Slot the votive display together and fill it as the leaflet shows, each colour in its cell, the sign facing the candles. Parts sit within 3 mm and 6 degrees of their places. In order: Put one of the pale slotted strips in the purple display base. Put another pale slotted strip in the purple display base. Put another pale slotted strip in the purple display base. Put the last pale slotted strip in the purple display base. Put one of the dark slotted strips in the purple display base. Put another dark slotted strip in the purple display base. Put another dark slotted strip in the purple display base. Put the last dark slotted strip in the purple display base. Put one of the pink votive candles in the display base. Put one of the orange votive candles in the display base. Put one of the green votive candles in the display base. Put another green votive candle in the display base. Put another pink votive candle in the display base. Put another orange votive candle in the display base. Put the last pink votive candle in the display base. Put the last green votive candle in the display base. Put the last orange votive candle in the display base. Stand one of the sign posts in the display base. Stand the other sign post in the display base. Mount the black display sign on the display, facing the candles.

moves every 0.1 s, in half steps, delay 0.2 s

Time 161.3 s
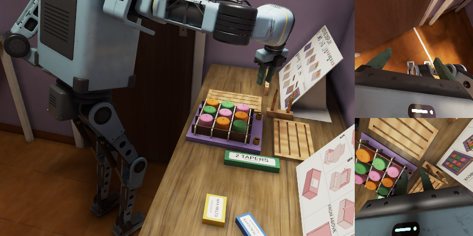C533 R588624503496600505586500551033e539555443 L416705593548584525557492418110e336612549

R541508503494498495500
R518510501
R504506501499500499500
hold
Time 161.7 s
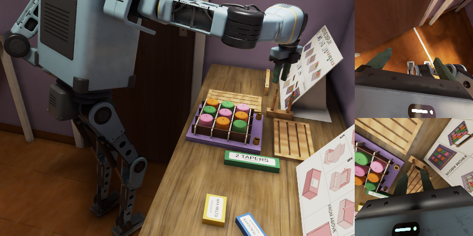C533 R598624504500600500586500551033e543558449 L416705594548584525557492418110e336612549

hold
R497516497
R496532496499500501500
R496546496
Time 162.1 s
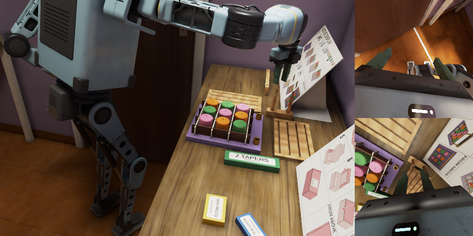C533 R598625504500600500586500551033e544559449 L416705594548584525557492418110e336612549

R497552500
R499556501
R499556501
R500554500499500499500
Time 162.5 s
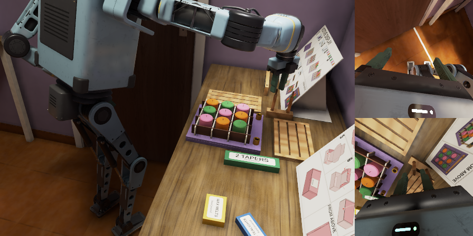C533 R597635504499600499586501551033e544561450 L416705593548584525557492418110e336612549

R500550500
R501540501500500500500
R501530499e505504510
R500516500
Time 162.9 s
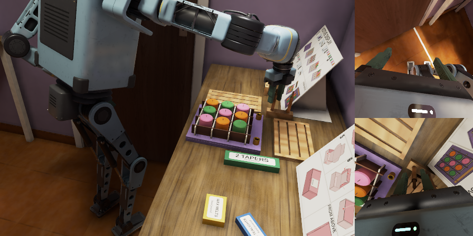C533 R597647504500600498586501551033e545564452 L416705593548584525557492418110e336612549

hold
hold
hold
R500498500500500500467
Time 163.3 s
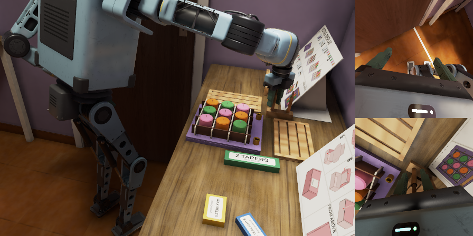C533 R597650503500600499586501551033e546565454 L416705593548584525557492418110e336612549

hold
R501500501
hold
hold
hold
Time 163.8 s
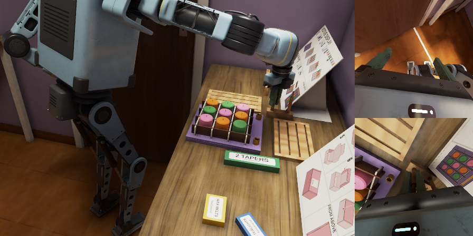C533 R597649504500600499586501551011e546565454 L416705593548584525557492418110e336612549

R500490500
R500472500
R500448500
R499424499
R499408499
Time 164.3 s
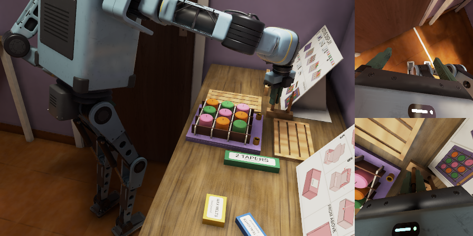C533 R597647504500600499586501551011e546564453 L416705593548584525557492418110e336612549

R499398499
R497396494
R491398486
R480412465
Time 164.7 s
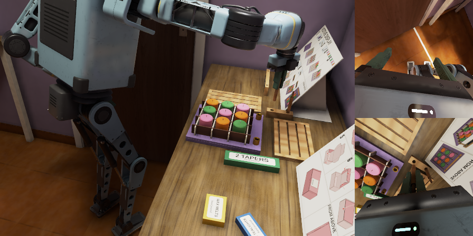C533 R597625503500600499586501551011e543558448 L416705593548584526557492418110e336612549

R469436439
R459462418500502500500
R453484410e432470432
R450496407
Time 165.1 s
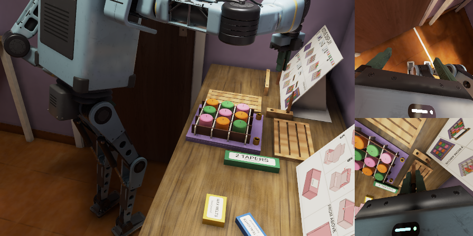C533 R593609496500600499586501551011e538553442 L416705594548584525557492418110e336612549

R450502407501500501500
R451502406501502501500
R453502407e418472454
R454512411500502500500e424482462
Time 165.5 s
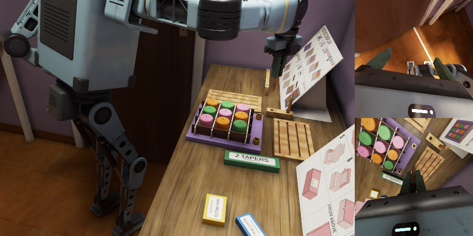C533 R582607474500600499586500550011e519544425 L416705593548584525557492418110e336612549

R459530421e432486470
R469550439e454492482
R480568463500500500500e480500492
R491568481e497506497
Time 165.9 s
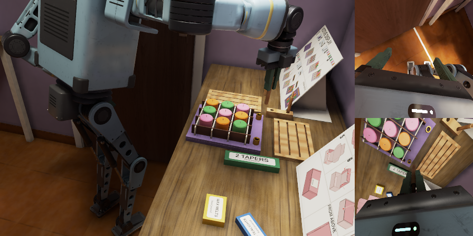C533 R573611455500600500587500549011e505541419 L416705593548584526557492418110e336612549

R497554492
R499534499
R499516501
hold
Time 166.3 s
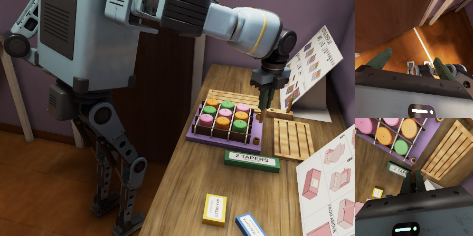C533 R571623452500600500587500549011e505542418 L416705594548584526557492418110e336612549

hold
hold
R501508499
R501518499
R500524500
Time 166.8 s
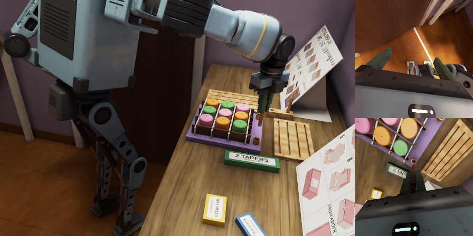C533 R571625452500600500587500549011e506542419 L416705593548584525557492418110e336612549

R501526501
R501526501499500501500
R501524501
R500524500
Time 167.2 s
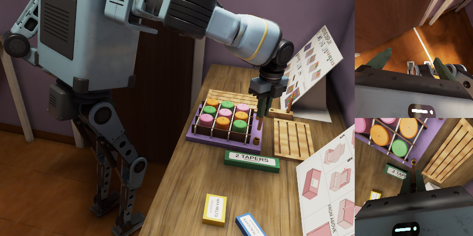C533 R571630452500600500587500549011e507543419 L416705593548584525557492418110e336612549

R500524500
R501522499
R500520497
R500516500
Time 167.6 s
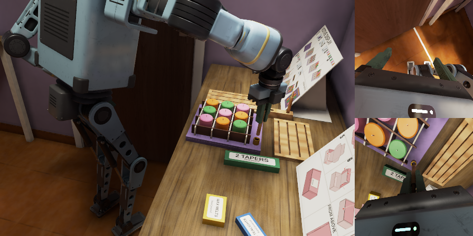C533 R571636452500600499587501549011e511544421 L416705593548584525557492418110e336612549

R499514501
R499516501
R500516500e504510501
R501514499
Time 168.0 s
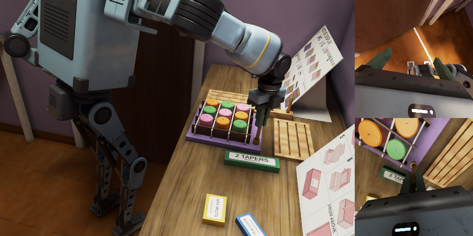C533 R571639452500600499587501549011e512544421 L416705593548584525557492418110e336612549

R501514499
R500516500
R500516500
hold
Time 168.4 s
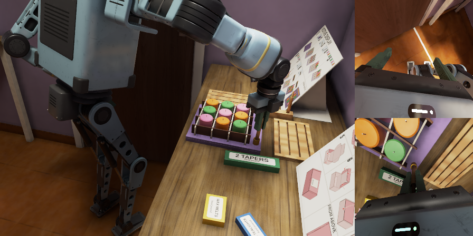C533 R571642452500600499587501549011e513546422 L416705593548584525557492418110e336612549

hold
R500504500500500500517
hold
hold
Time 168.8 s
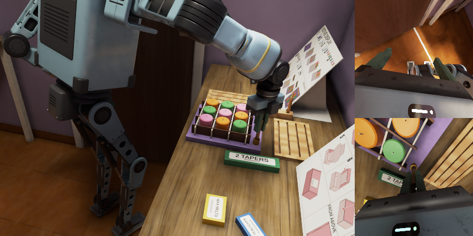C533 R571644452500600499587501549011e514546422 L416705594548584525557492418110e336612549

hold
R500496500
R500480500
R500460500
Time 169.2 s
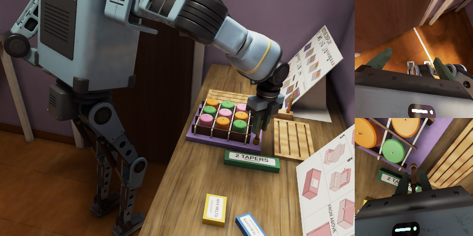C533 R571645452500600499587501549028e514546422 L416705593548584525557492418110e336612549

R499434499
R500414500500502500500e467486486
R503408508500508500500e474492490
R511418518500516500500e490494496
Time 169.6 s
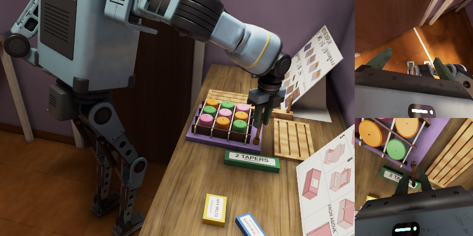C533 R571636451500600499587501549028e510544421 L416705593548584526557492418110e336612549

R517452526499526501500e512500505
R521484536500534500500
R523502540500538500500
R524502539500538500500
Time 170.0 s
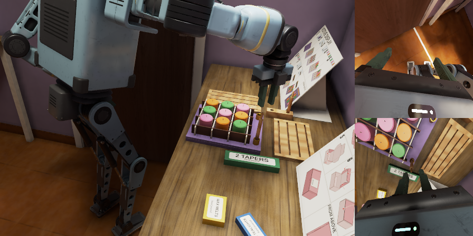C533 R573620455500600499592500539028e508543419 L416705594548584526557492418110e336612549

R523502537500538500500
R523502537500538500500
R523504537500538500500
R524502539501538499500
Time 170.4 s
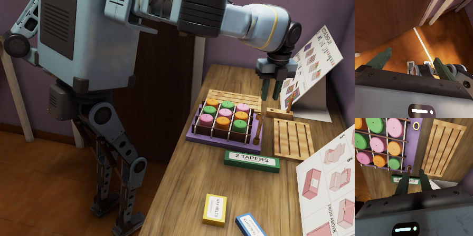C533 R578620464500600499600500508028e517545424 L416705593548584525557492418110e336612549

R523502540501538499500
R523502537500538500500
R523502537500536500500
R523502537500536500500
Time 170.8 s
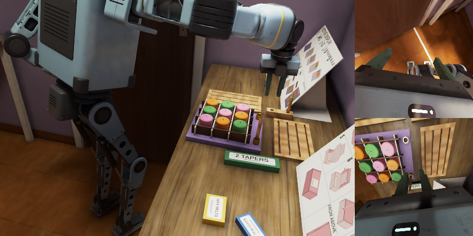C533 R583621472500600499599500483028e522547427 L416705593548584525557492418110e336612549

R523502537500538500500
R521502539501538499500
R521502536501536499500
R520500535500532500500
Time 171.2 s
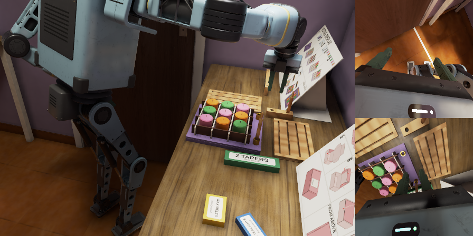C533 R587621480499600499590500456028e529549432 L416705593548584525557492418110e336612549

R517500526500526500500
R511502518500518500500
R506500508
hold
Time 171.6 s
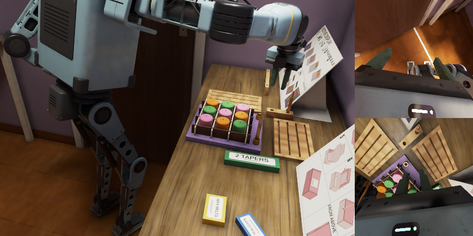C533 R592622487500600499576500435028e534552437 L416705594548584525557492418110e336612549

R500500500
hold
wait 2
B499498502
B497493508
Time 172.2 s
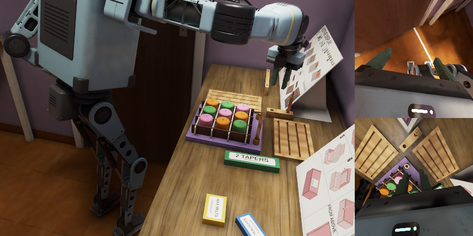C533 R592622488500600499575500434028e535552438 L416705593548584525557492418110e336612549

B494485518
B491477526
B489471533
B488468536
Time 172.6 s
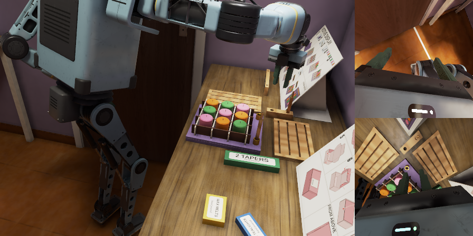C533 R596621491500600499578500437028e542552437 L415705588547584528560492421110e338612539

B488467538
B489469536
B490473532
B492478526
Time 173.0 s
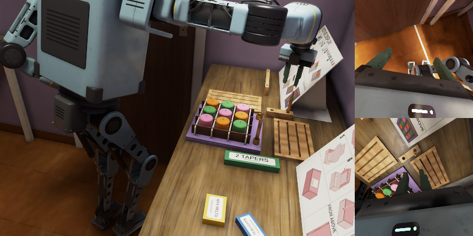C533 R606622495500600499584500445028e554552437 L416705574544584532568492427110e343612522

B494485518
B497493508
hold
hold
